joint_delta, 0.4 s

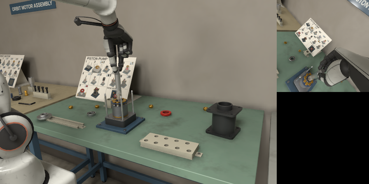R joints 12 -11 110 9 58 -57, 560 -17 273, 3 -1 -100, 94 33 3, 10, tips 22 51 176, 34 81 178, 9 83 178, -14 61 79, -31 60 72. Torso joints 406. Base. Camera -209 -585 432, 82 49 -28, 50 -86 -5

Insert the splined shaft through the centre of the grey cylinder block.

R500501515511482497490t503528489i496488495m499484493r500500500l501499501 B500500500
